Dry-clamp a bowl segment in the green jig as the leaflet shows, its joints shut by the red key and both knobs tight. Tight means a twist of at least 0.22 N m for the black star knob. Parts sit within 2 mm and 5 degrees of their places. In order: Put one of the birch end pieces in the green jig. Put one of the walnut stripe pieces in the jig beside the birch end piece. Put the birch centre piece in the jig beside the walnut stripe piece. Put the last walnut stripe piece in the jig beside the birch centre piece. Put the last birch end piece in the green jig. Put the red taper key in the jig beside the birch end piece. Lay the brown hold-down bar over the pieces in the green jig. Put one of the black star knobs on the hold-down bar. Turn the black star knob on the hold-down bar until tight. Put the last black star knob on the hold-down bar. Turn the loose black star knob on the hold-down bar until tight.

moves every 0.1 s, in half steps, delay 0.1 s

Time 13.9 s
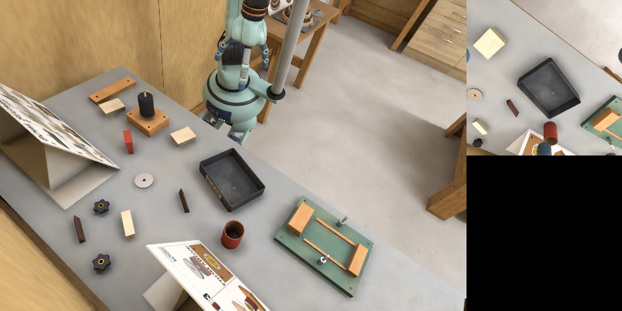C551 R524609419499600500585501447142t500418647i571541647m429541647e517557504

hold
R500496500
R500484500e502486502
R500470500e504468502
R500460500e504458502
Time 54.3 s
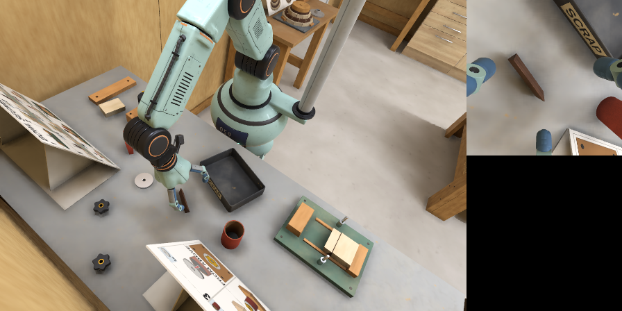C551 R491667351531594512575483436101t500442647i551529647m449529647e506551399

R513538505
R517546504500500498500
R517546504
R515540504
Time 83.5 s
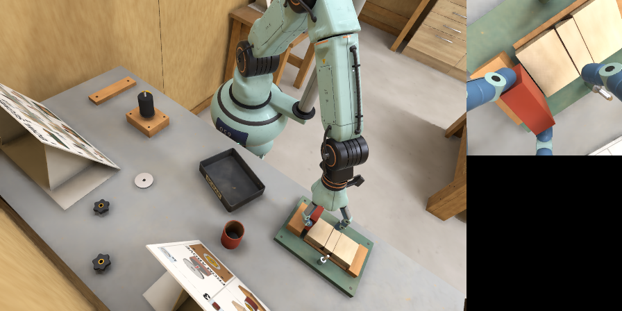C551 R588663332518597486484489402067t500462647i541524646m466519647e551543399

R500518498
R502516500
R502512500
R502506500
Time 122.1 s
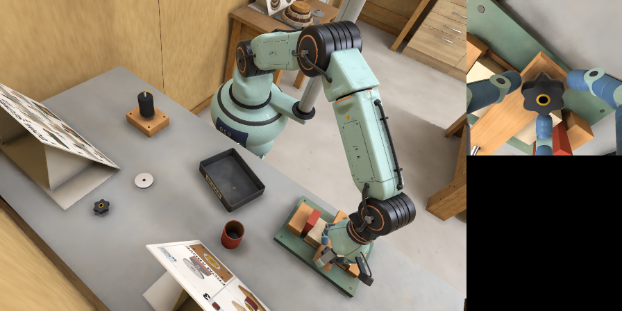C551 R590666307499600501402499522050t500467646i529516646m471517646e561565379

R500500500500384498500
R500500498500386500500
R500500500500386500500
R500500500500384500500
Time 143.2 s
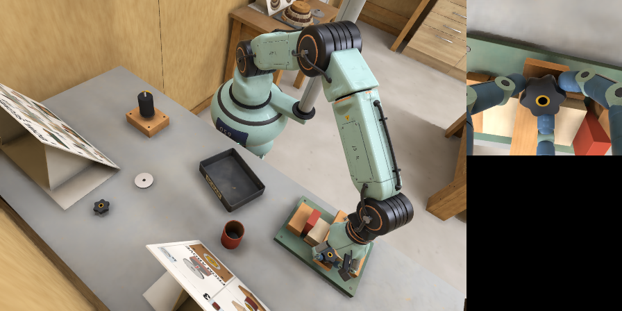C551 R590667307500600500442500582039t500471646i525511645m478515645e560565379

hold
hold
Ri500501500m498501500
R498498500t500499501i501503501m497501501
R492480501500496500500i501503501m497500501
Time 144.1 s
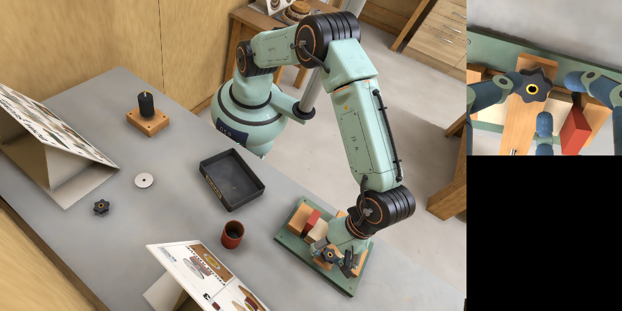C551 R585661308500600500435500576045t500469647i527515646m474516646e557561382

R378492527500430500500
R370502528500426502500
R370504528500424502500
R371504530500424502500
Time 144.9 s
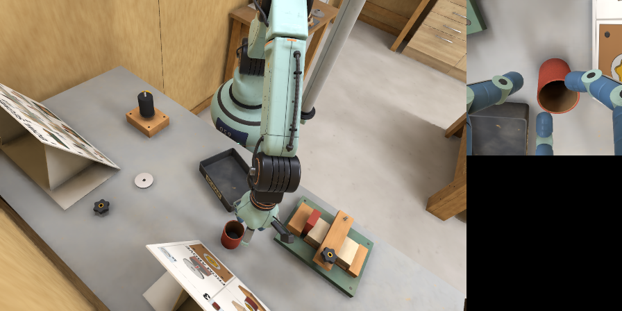C551 R531659320500600500402500478046t500469646i527515647m473516647e532548392

R370504528500422502500
R370506526500422502500
R370508524500424502500
R368510524500424502500
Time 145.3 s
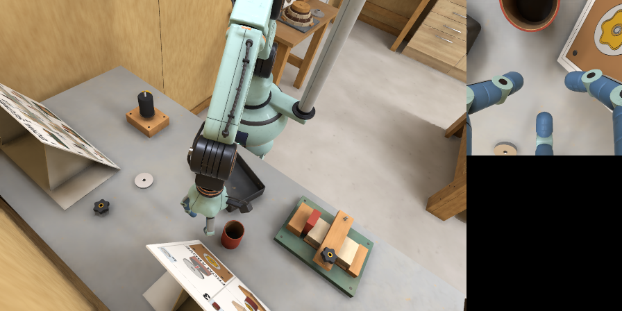C551 R499660327501600500436500423046t500469646i527515647m473516647e518549396

R368512526500424502500
R370510528500424502500
R373508529500424502500
R377508529500426502500
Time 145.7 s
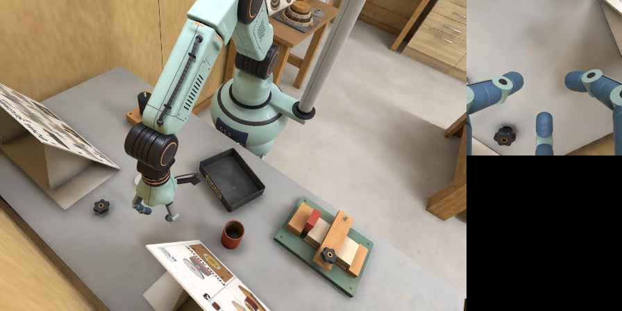C551 R474662332501600500480500402046t500469646i527515647m473516647e508552396

R383508530500430502500
R396508527500440502500
R408508525500446504500
R424510519498456504500
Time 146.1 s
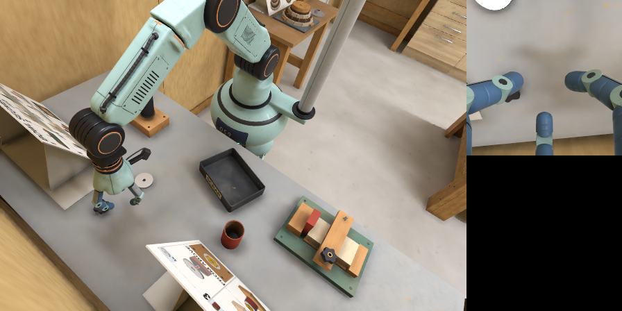C551 R446664339501600501536500407046t500469646i527515647m473516647e494560397

R440512517498464502500
R459516513500474502500
R473518507500484502500
R486514504
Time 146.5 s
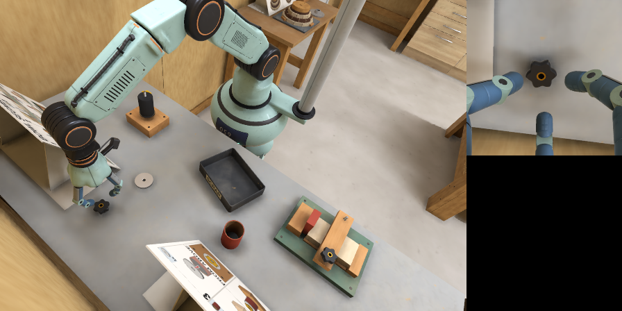C551 R434667343500600500558500418046t500469646i527515647m473516647e488565397

R496506500500498500500
hold
hold
R501518494
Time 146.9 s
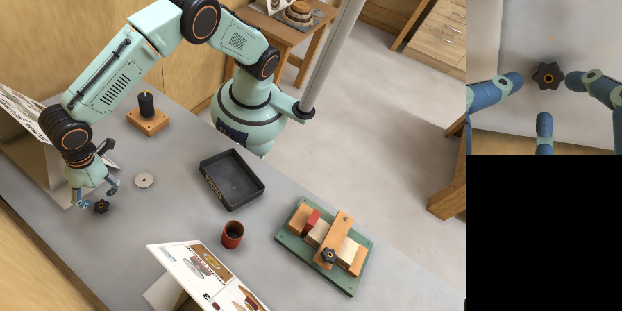C551 R433668343500600500559500419046t500469646i527515647m473516647e488565397

R503538490500498500500
R503550490
R503550492
R502544496
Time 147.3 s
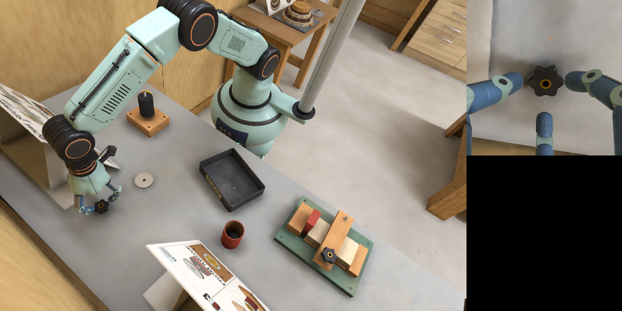C551 R434676341500600501560500420046t500469646i527515647m473516647e486571394

R500532498
R500516498
hold
hold
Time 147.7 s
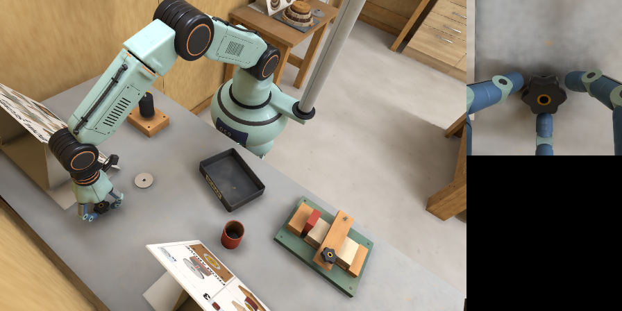C551 R434682340500600500560500420046t500469646i527515647m473516647e485573393

hold
Rt500511500i490494500m510494500
hold
Rt500503500i498499499m502499499
Rt500503498i494497497m506496497
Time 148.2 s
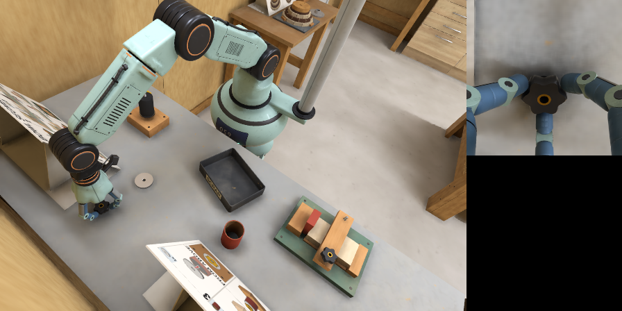C551 R434682340500600500560500420033t500476647i522512647m478513647e485573393

Rt500507496i489494494m511493494
Rt500511496i486492494m514492494
hold
hold
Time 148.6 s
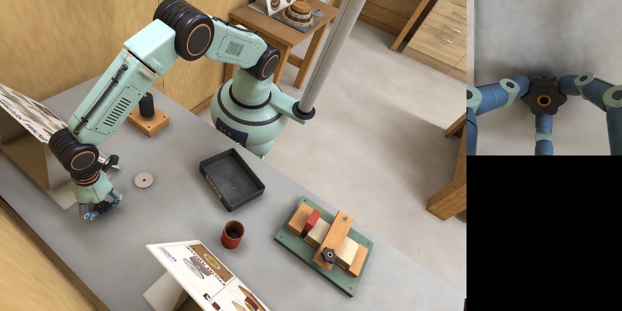C551 R434682340500600500560500420031t500477646i520512646m480512646e485573393

R510478501500496500500
R524458501500488500500
R554450500500474500500
R584454498500462500500
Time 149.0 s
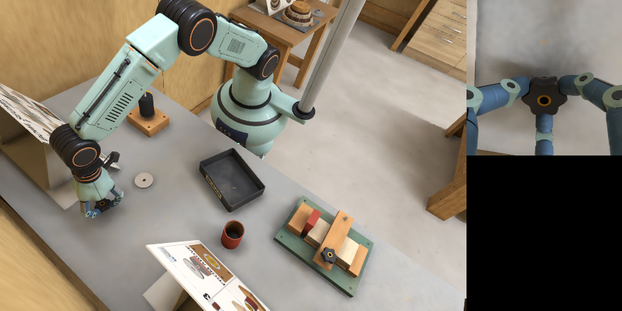C551 R437676341500600500565500424031t500477646i520512646m480512646e490566395

R611464499500450500500
R629474499500442500500
R633480498500438500500
R633482498502438500500
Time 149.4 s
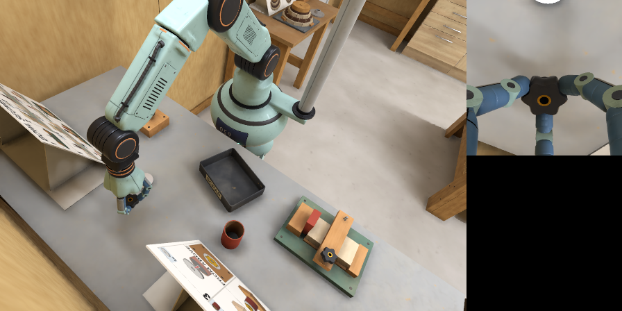C551 R463669340499600499589500455031t500477646i520512646m480512646e504553398

R635482498502438498500
R633480498500440498500
R633478498500438498500
R633478498502438498500
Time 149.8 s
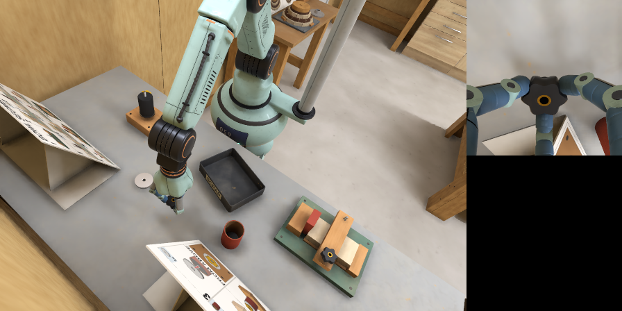C551 R492665340499600499600501501031t500477646i520512646m480512646e518544401

R633478498502440498500
R632478496500440498500
R634478496500438498500
R634480496500438498500
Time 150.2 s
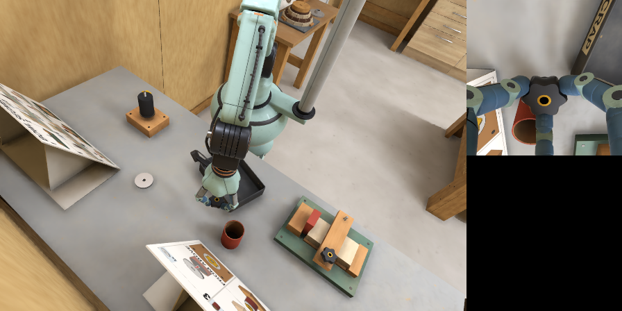C551 R517661340499600499592501540031t500477646i520512646m480512646e527540404

R636482494500438498500
R636484494500440498500
R636486494500438498500
R634490494502438498500
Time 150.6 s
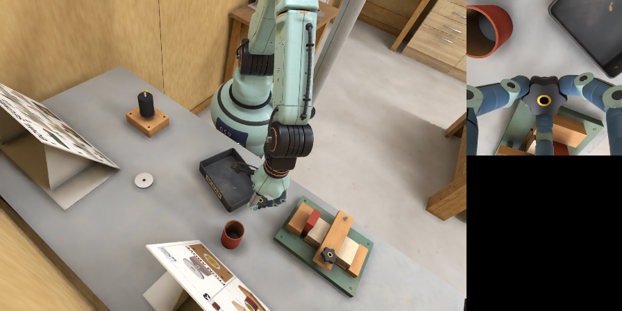C551 R550656339500600499559501581031t500477646i520512646m480512646e540539405

R636492492502438498500
R638494493500438498500t500510496i488492495m512493495
R634496496500438500500
R628498495500440500500
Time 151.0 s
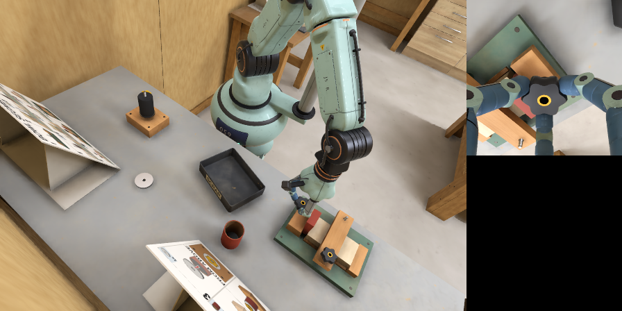C551 R576654338500600500521500598031t500477646i520511646m480512646e549541402

R616502494500446498500
R600504496500454498500
R582506498500462498500
R566510498500468500500
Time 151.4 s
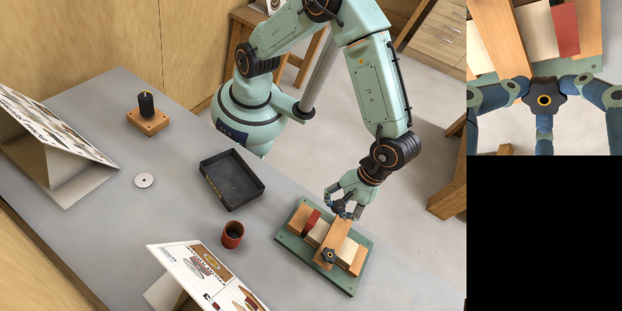C551 R601655337499600500480500598030t500477646i521511646m480512646e561546398

R548516498500478500500
R530518498500486498500
R514512498
hold
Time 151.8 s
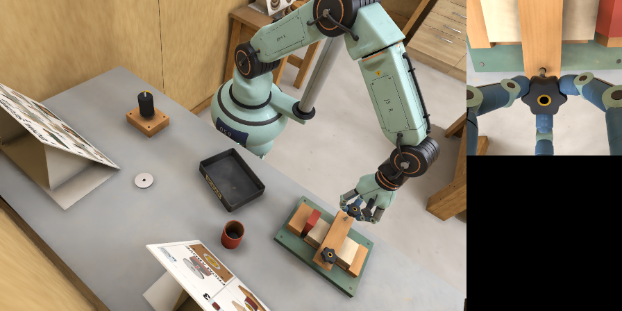C551 R613658337499600500462500593030t500477646i521511646m480512646e568550396

hold
hold
R498508498
R496516498498502500500
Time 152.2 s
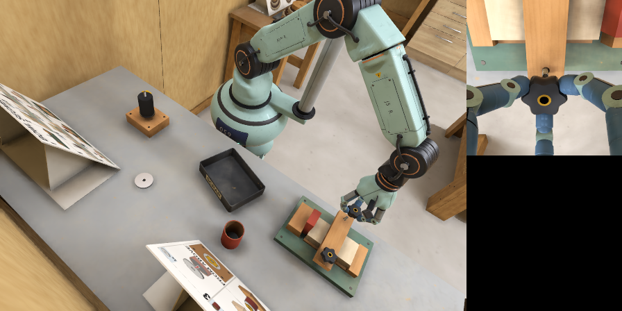C551 R613658336500600500462500592030t500477646i521511646m480512646e568551395

R496520498
R498520500
R498520500
R498518500m511492495
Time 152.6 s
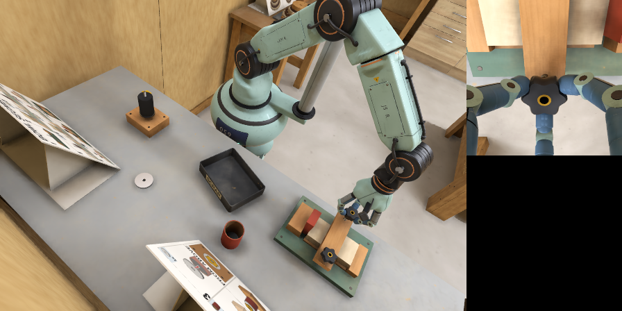C551 R612662336499600499462501593030t500477646i521511646m480512646e569552394

R500514500
R500512500
hold
hold
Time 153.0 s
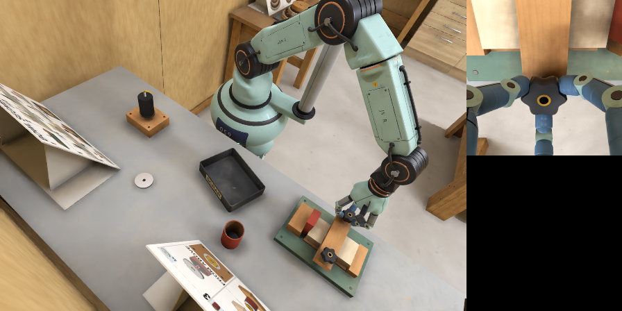C551 R612665336499600499462501593030t500477646i520511646m479511646e569553393

R500502500500532500500
R498502500500564500500
R498502500500588498500
R498504500500604498500
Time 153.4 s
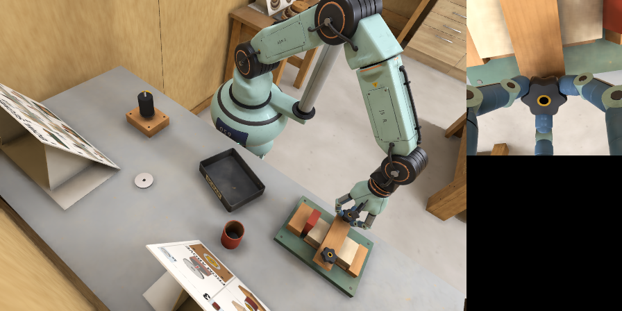C551 R612665336499600499485501599030t500477646i520511646m479511646e569553393

R500504500500610498500
R500502500500612498500
R498502500502612498500
R498504500502612498500i489491495
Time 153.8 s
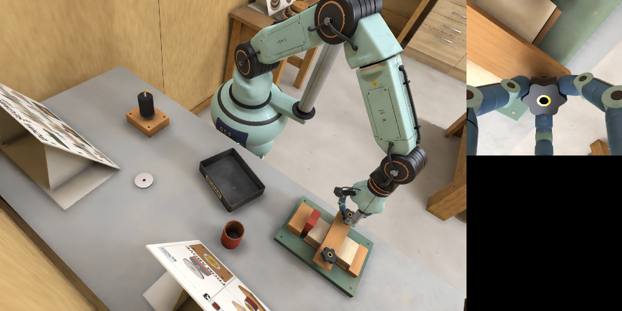C551 R612665336500600498561502579030t500477646i520511646m479512646e569553393

R500504500500612500500
R500502500500612500500
R498502500500614498500
R498504500500612496500
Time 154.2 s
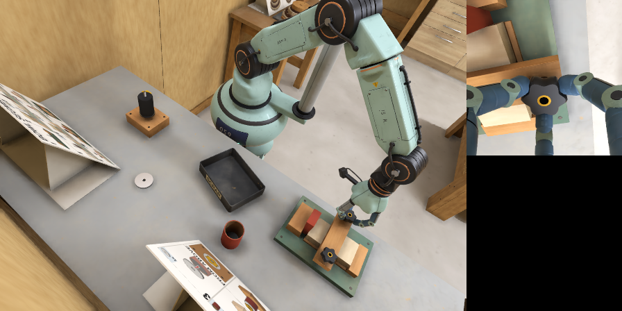C551 R612665336499600498600501497030t500477646i520511646m480512646e569553393

R498504500500612498500
R498502500502612498500
R500504500500612498500
R500504500500612498500
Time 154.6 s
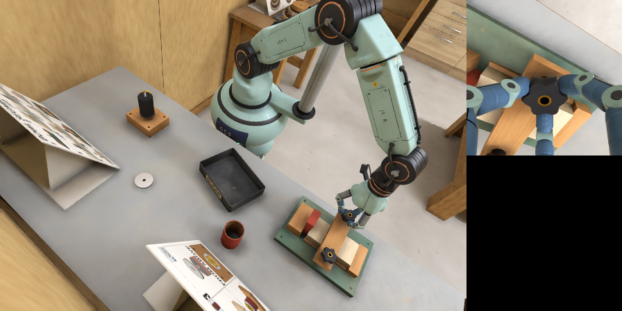C551 R612665336499600499572499431030t500477646i521511646m480512646e569553393

R498502500500612498500
R498504500500612498500
R500504500500612498500
R500502500500612498500
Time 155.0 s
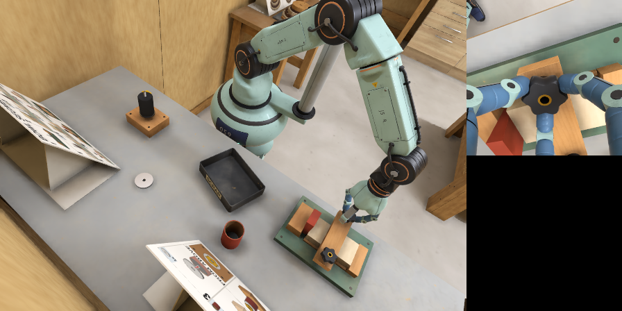C551 R612665336499600498497498400030t500477646i521511646m481512646e569553393

R500504500500612498500
R500504500500612498500i487493494m509491495
R500502500500612498500
R500504500500612498500
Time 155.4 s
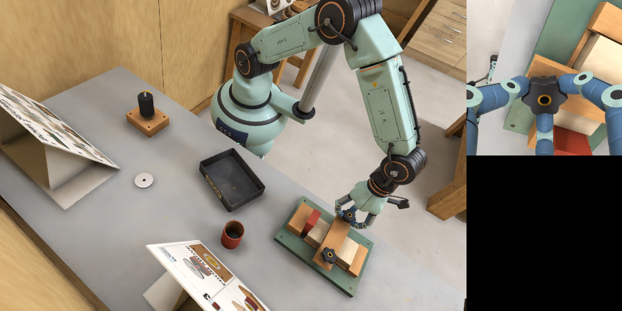C551 R612666336500600498424499435030t500477646i521511646m480512646e569553393

R500504500500612498500
R498502500500614498500
R500502500500612498500
R500504500500604500500
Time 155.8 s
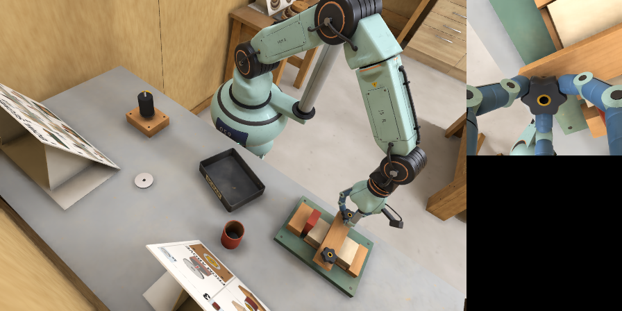C551 R612666336500600498401500514030t500476646i521511646m480511646e569553393

R500504500500564500500
R500502500500524500500
hold
hold
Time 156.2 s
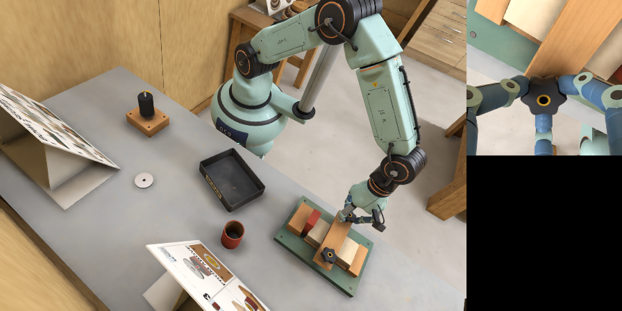C551 R612666336499600498420501560030t500476646i520511646m480511646e569553393

Rt500508497i491495496m507494497
Rt500503499i497498499m503498499
Rt500499500i501500500m499500500
R500504500500498500500t500497500i503502500m497502500
R500504498500496500500t500495500i504503500m496502500
R500502498500494500500t500492500i508505500m493505500
R500498500500486500500i506504500
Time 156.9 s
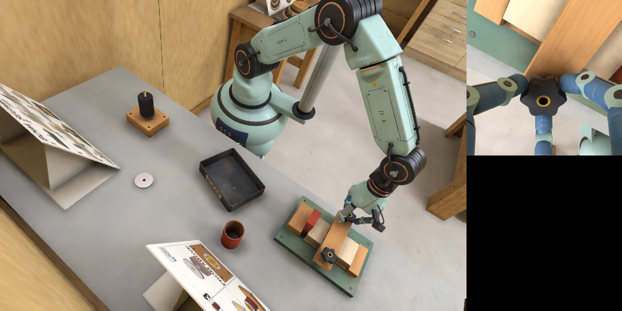C551 R612666336499600498419501559037t500473646i523512646m477512646e569553393

R500498500500472500500t500497500
R500500500500436502500i501501500
R500500500500402502500
R500500500500390502500
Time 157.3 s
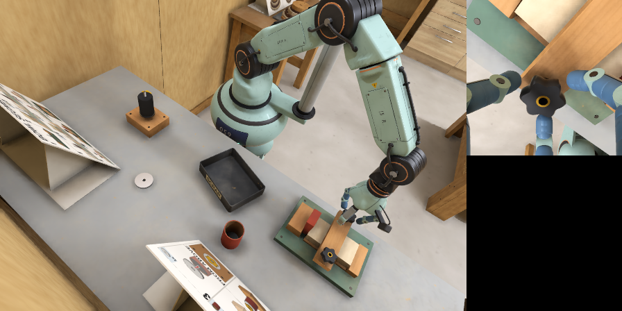C551 R612666336499600498403500525050t500467646i529516646m471517646e569553393

R500500500500386502500
R500500500500384502500
R500500500500386502500
R500500500500386502500
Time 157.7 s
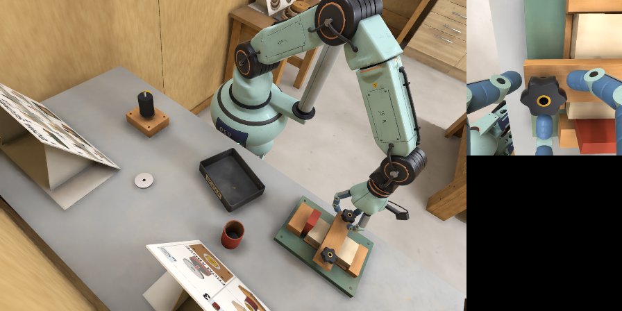C551 R612666336499600498412498452050t500467646i529516646m471517646e570553393

R500500500500386502500
R500500500500384502500
R500500500500386502500
R500500500500384502500
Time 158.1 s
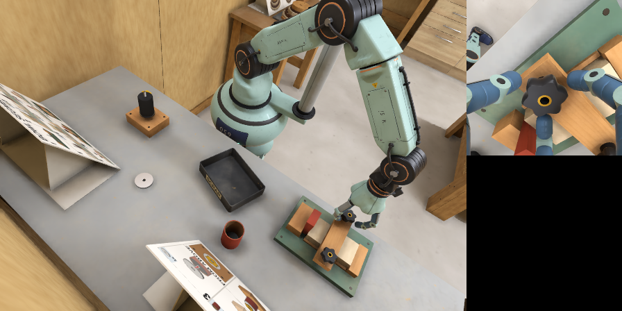C551 R612666336499600498480498402050t500467646i529516646m471517646e569553393

R500500500500384502500
R500500500500386502500
R500500500500386502500
R500500500500386502500
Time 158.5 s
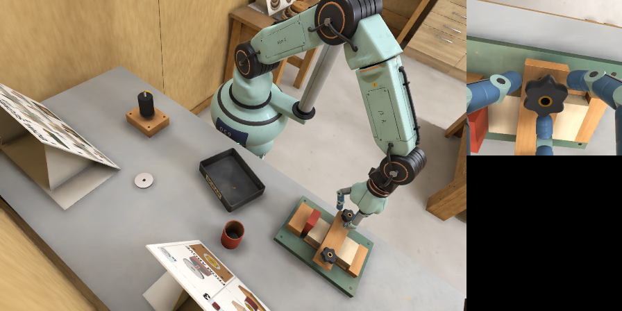C551 R612666336500600498563499422050t500467646i529516646m471517646e569553393

R500500500500386502500
R500500500500386502500
R500500500500384502500
R500500500500384502500
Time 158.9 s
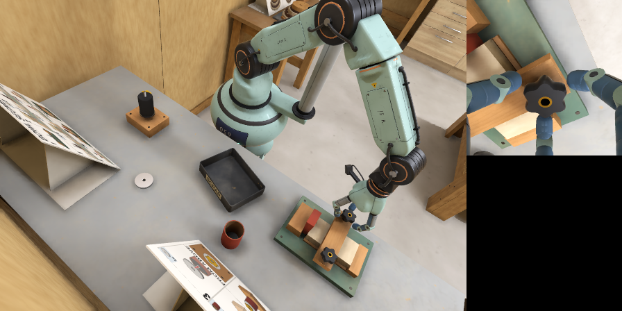C551 R612666336500600499600500498050t500467646i529516646m471517646e569553393

R500500500498386502500
R500500500498386502500
R500500500500386502500
R500500500500386502500
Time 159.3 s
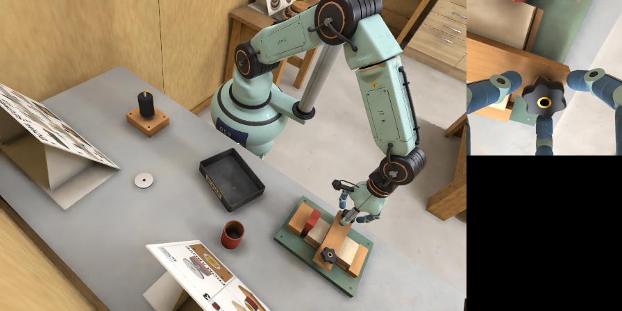C551 R612666336500600498566501575050t500467646i529516646m471517646e569553393

R500500500500394502500
R500500500500432502500
hold
hold
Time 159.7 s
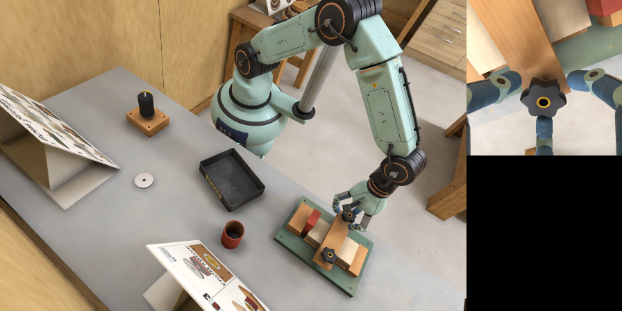C551 R612666336499600499500501600050t500467646i529516646m471517646e569553393

hold
R500500500500502500500t500511500i490495500m509495500
R500500500500506500500
R500500500500512500500t500511500i490494500m509494500
R500500500500518500500t500499500i496498500m499500500
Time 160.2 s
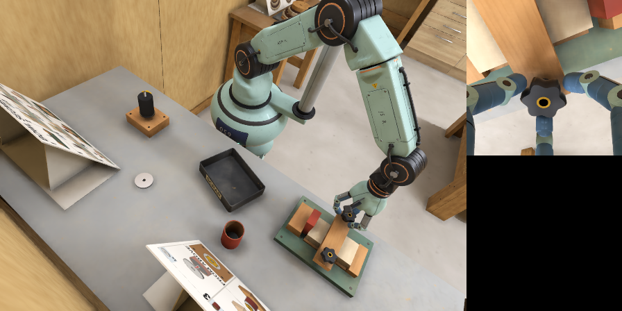C551 R612666336499600499501501600036t500475646i523513647m476514646e570553393

R500500500500532498500t500503498i496498498m504497498
R500500500500550498500t500507496i491495495m509494495
R500500500500576500500t500512495i487493493m513492494
R500500500500598500500t500511496
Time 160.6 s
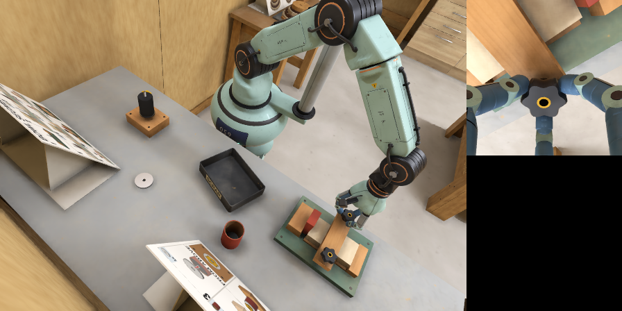C551 R612666336500600499525501597032t500476646i521512646m478513646e569553393

R500498500500608498500
R500498500500612498500
R500498500500612498500
R500498500500612498500
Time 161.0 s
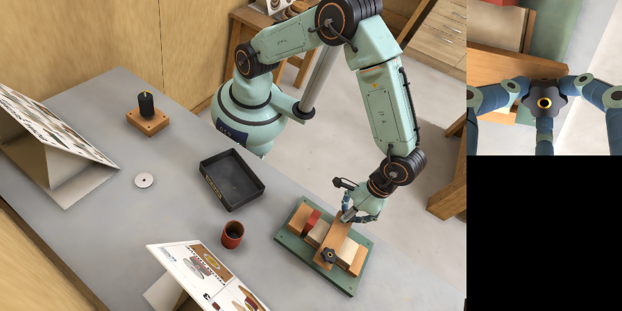C551 R612666336499600499586501550031t500477646i520512646m479513645e569553393

R500500500500612498500
R500500500500612498500
R500498498500612498500
R500498498500612498500
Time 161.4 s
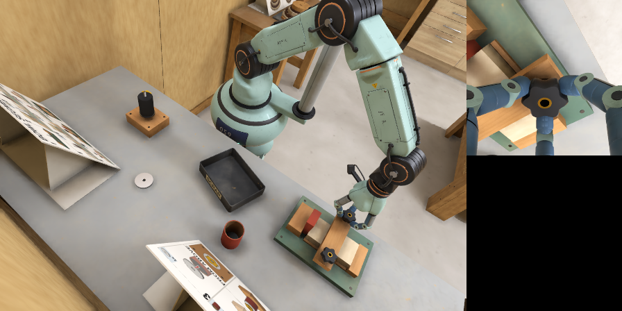C551 R612666336499600499595500469031t500477646i520512646m479513645e570553393

R500500498500612498500
R500500498500612498500i487493494m509492496
R498498498500612498500
R498498498500612498500
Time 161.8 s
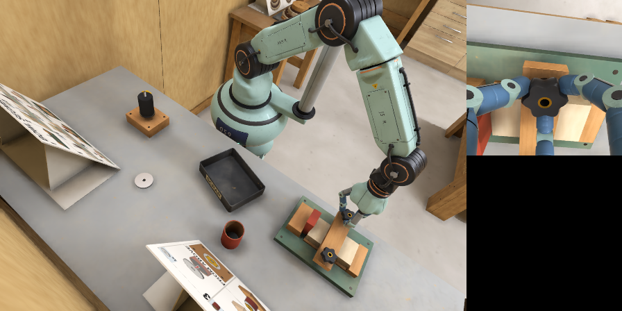C551 R612666336499600499540499408031t500477646i521511646m480513645e570553393

R498500500500612498500
R498500500498612498500
R498500500500612498500
R498500500500612498500
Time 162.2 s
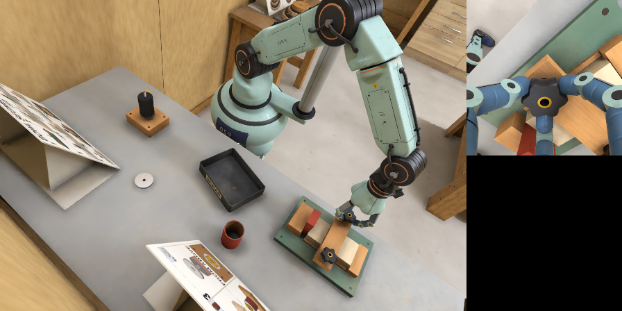C551 R612666336499600499457498410031t500477646i520511646m480512646e570553393

R498500500500612498500
R498500500500612498500
R498500500500610498500
R498500500500612500500
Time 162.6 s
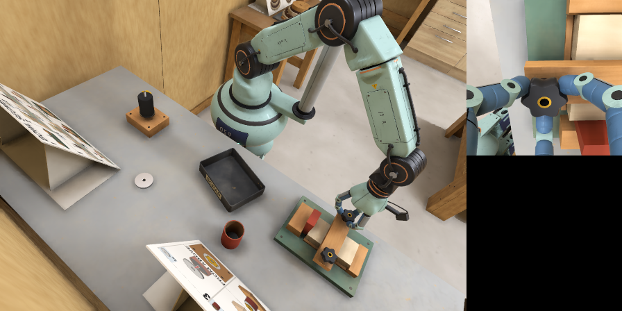C551 R612666336500600499402500482031t500477646i520511646m479512646e569553393

R498500500500614500500
R498500500500604498500
R498500500500564500500
R498500500500522500500
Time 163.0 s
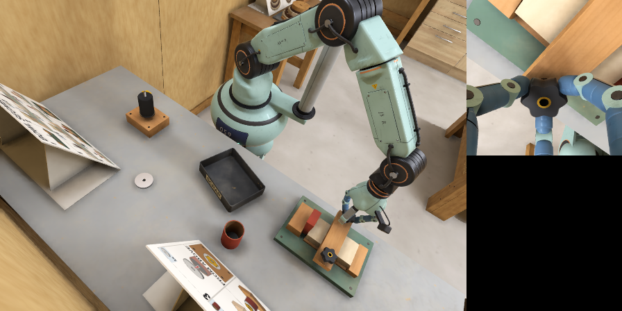C551 R612666336500600499418501557031t500477646i520511646m479511646e570553393

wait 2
Rt500505498i494496497m505496498
Rt500501500i500500501m501500500
Rt500498500i502501500m498501500
R500500500t500496500i504502500m497502500
R500500500500496500500t500493500i507504500m493504500
